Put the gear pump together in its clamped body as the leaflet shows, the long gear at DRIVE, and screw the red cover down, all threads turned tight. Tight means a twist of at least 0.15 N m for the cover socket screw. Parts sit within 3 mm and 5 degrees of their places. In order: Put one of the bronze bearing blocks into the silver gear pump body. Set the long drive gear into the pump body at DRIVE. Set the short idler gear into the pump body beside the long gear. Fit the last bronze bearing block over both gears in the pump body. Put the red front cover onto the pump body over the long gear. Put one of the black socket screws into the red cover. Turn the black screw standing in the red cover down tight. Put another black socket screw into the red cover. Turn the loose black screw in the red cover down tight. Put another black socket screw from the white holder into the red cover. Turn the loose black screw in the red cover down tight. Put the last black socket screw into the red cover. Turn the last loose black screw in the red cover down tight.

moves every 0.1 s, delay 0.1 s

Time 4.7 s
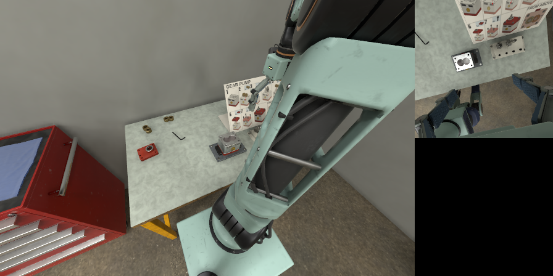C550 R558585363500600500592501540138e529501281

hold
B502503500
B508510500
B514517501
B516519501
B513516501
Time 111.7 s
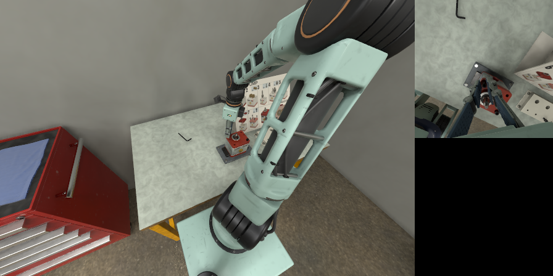C550 R526631368499600500528501596017e542508300

R500501499500491500500
R501500502500535500500
R501500503500555500500
R502500503500560500500
R502500503500559500500
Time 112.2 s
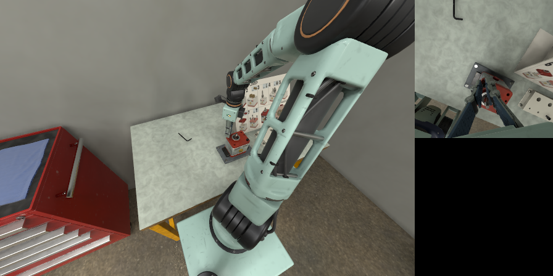C550 R526632368499600500552501585011e542508300

R503500502500551500510
R501500501500510500506
R499500500500466500500e510502500
R498500498500445499500
R498500497500441499500
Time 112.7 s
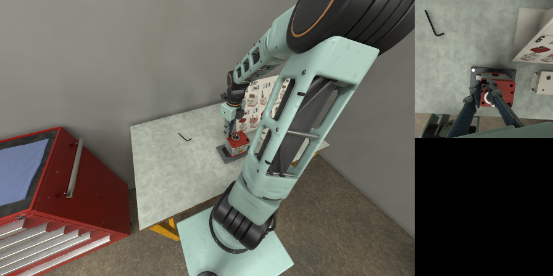C550 R526632369499600500566501575017e539508301

R498501497500441500500e517504498
R500501497500448500483
R501500499500489500500
R500500502500534500500
R501500503500555500500
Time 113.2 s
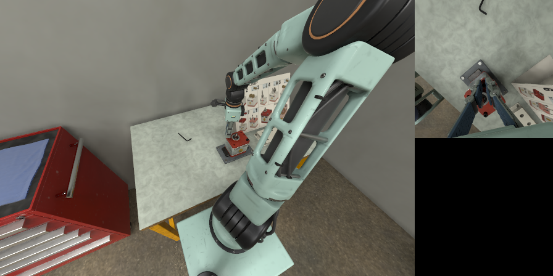C550 R526632368500600500511500599011e545509300

R501500503500559500500
R502500503500559500500
R502500503500551500510
R501500501500509500506e501500500
R499500500501465500500
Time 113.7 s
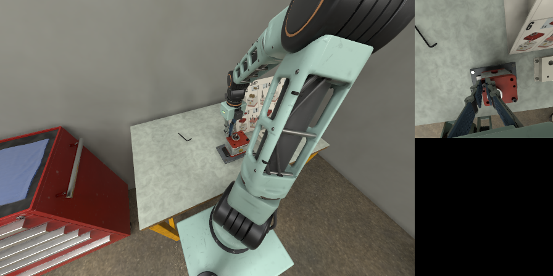C550 R527632369499600500588501547015e537507301

R498500497500445500500
R498500497500442500500e515503498
R499500497500442500500
R500500497500449500483
R500500499500491500500
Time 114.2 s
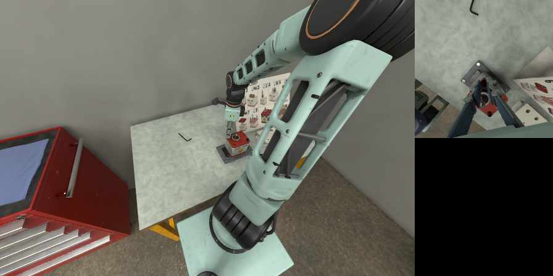C550 R526632368499600500508500600015e544509300

R500500502500534500500
R501500503500555500500
R501500503500559500500e488498502
R502500503500559500500
R502500503500551500510
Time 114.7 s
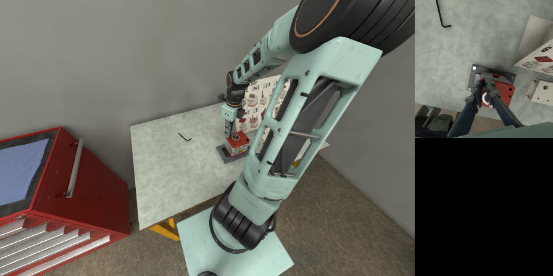C550 R526632369499600500570501572010e540508301

R500500501500510500506
R499500499500465500500
R499500497500445500500e514503499
R498500497500442500500
R499501498500442500500
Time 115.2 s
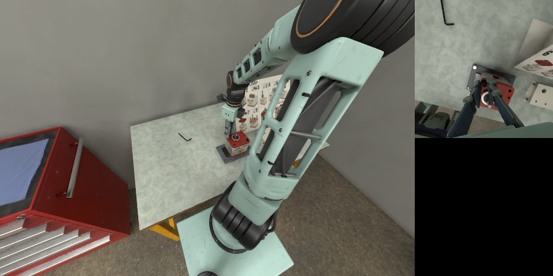C550 R526632368499600499548501588017e541508301

R500501498501449500483
R500500499500490500500
R500500502500534500500
R501500503500556500500e487497502
R502500503500560500500
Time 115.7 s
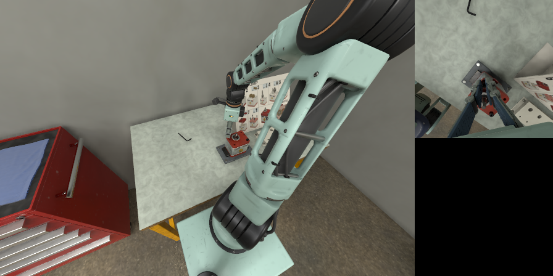C550 R526632368499600500532501595011e543508300

R502500503500559500500
R502500502500551499510
R501500501500509499506
R499500500500466500500e509502499
R498500498500445500500
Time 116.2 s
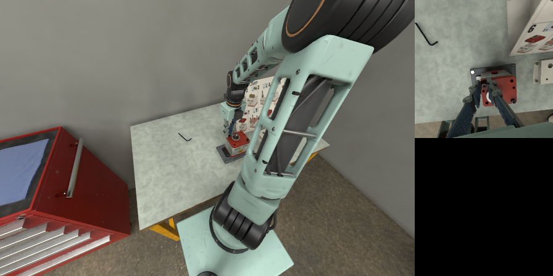C550 R527632369500600500581500559017e537507301

R498500497500441500500
R498500497500440500500e516503498
R500500497500449500483
R501500499500490500500
R500500502500534500500
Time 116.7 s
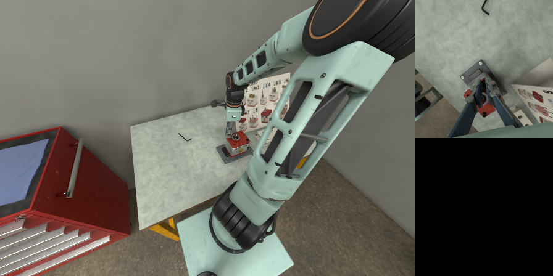C550 R526632368499600500498500600011e545509300

R501500503500555500500
R502500503500558500500
R502500503500559500500e489498502
R502500503500555500500
R502500502500533500500
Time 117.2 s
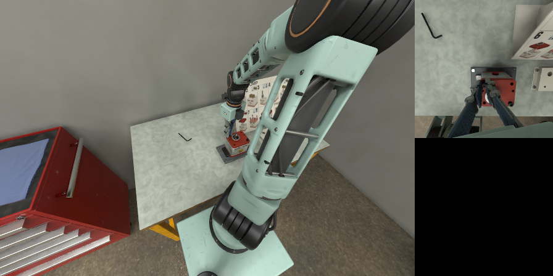C550 R526632369499600500584501554010e539508301

R501500501500511500500
hold
hold
R499500501500475499510
R498500500500451499506
